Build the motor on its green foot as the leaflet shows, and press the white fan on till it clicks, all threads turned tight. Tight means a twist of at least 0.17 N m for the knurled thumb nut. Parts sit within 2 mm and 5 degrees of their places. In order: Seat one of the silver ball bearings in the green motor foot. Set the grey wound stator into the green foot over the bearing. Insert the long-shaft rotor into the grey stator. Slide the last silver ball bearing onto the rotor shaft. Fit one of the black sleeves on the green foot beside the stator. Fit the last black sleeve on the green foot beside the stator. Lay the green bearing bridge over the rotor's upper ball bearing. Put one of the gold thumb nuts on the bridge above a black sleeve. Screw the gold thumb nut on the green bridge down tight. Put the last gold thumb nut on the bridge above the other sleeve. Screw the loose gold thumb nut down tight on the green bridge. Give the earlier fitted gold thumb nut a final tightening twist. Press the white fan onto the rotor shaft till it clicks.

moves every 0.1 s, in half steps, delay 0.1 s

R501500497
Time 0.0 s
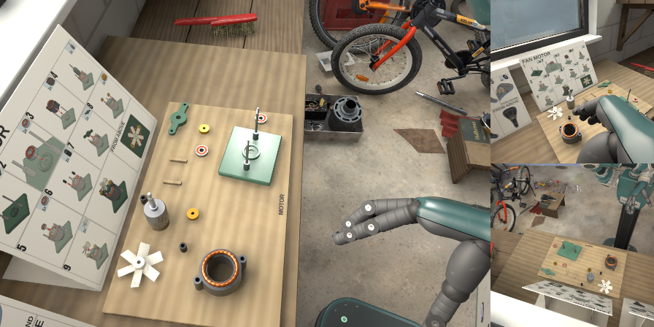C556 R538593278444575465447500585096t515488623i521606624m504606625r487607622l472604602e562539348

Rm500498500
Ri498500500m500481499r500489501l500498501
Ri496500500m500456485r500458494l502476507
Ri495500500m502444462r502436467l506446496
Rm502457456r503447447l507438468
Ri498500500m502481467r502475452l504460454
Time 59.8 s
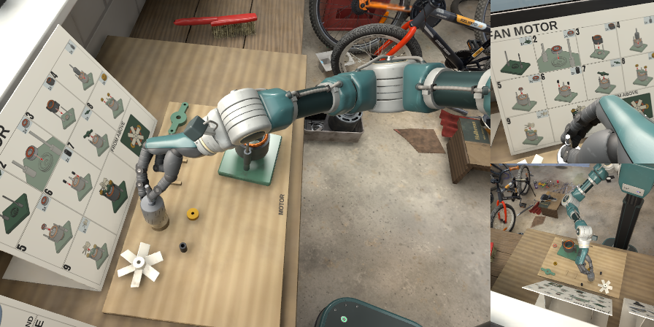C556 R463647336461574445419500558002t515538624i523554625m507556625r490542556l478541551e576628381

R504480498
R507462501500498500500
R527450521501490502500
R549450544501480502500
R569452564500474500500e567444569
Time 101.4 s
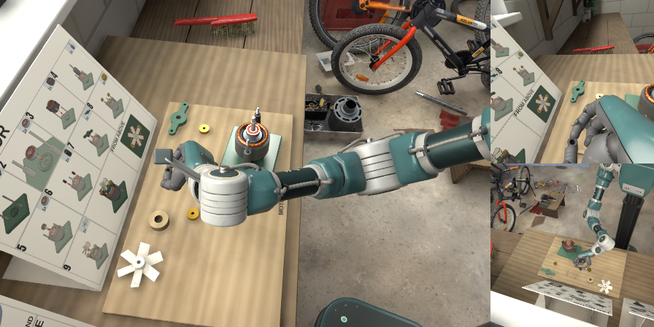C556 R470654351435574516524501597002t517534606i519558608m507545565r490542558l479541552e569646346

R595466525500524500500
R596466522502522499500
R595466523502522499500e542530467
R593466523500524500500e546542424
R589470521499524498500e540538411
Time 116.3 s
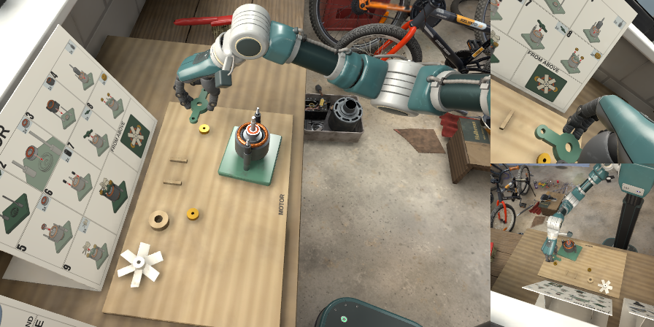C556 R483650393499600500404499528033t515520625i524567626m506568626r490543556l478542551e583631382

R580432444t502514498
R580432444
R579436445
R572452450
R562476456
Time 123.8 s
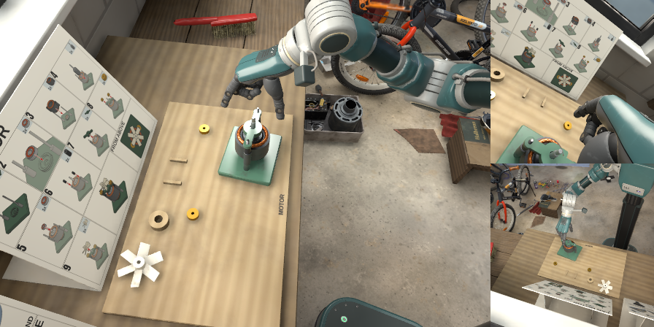C556 R509636376497600496404498528069t515490623i516605624m506544579r490540566l479539559e602633387

Rm500500497
hold
Rm500500499
hold
R501492497t500511502i500488502
R501480497t500517502i500482502
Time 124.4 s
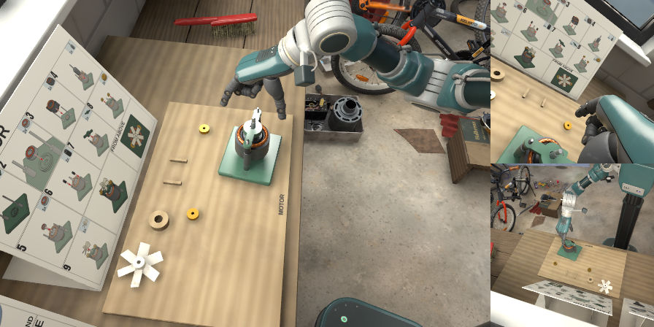C556 R509636376497600496404498528071t515488623i515605624m506544574r490540566l479539559e602633387

R493474503t500516501i500483501
R479480511t500512500i500488500
R464494522t500511500i500488500
R451506532502500499500t500513500i500487500
R442518538t500513500i500489500
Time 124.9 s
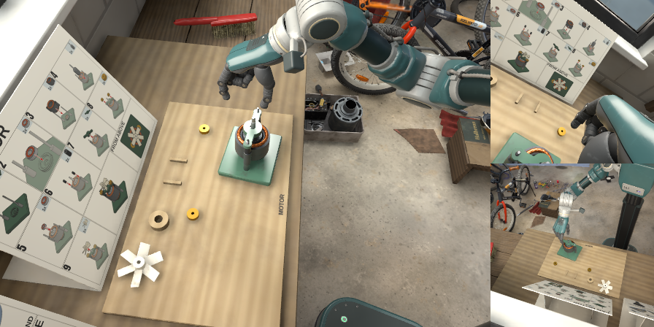C556 R504633380497600496404498528037t515510625i515581625m506544574r490540566l479539559e597631388

R439528539i500495500
R437536542503500501500t500499500i500498500
R437538542504500500500t500503499i500493499m500500499r500500499l500500499
R444548537t500502500i499498500m501500500r500500501l500499500
R457562527502500499500i500497500r499500500
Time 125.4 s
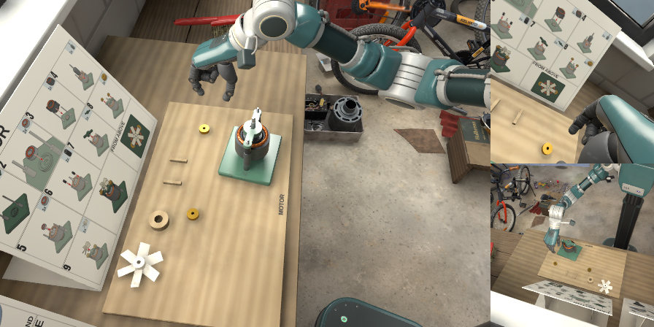C556 R488641391498600497404499527022t515520624i515571625m506543574r490540565l478539559e587629386

R473572518502500499500t500501500i500502500m500500501r500500501
R484576509504500500500i500501500
R493576503504500500500
R497570499
R501558497
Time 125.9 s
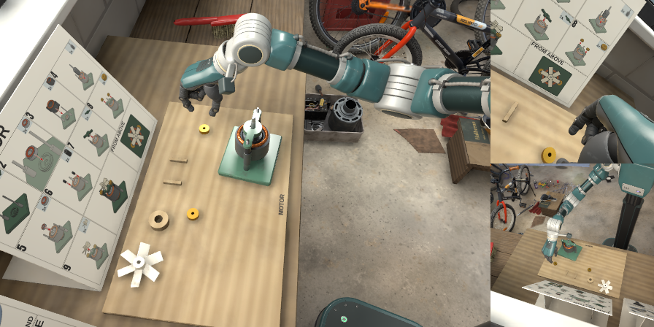C556 R482660395500600499404500527021t515522624i515571625m506543574r490540566l478539559e585632382

R501542497502500499500
R501524497
R501508497
hold
R501498497
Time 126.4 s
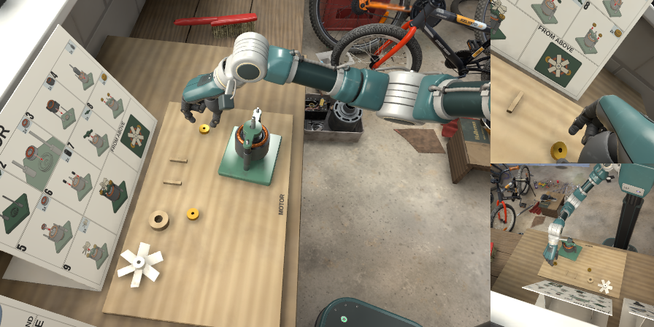C556 R482668395500600500404500527021t515522624i515572625m506543574r490540566l478539559e586635380

hold
R501504497
R503514497
R505524496
R503526497
R503524497
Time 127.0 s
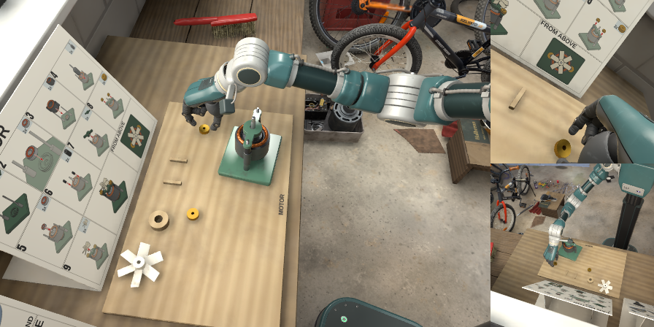C556 R482671395500600500404500527021t515522624i515572625m506543574r490540566l478539559e587636379

R501518497
R501510497
hold
hold
R504502498t500504500i500496500
R504500498
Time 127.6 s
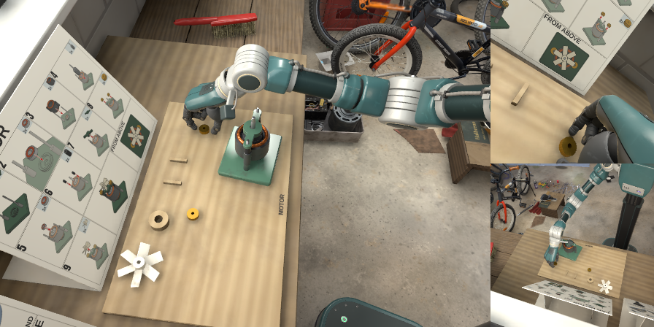C556 R482674395500600500404500527021t515522624i515571625m506543574r490540566l478539559e587637378

R504498498
Rt500504500i500495500
Ri500495500
Rt500503500i500495500
R503500497t500503500i500494500
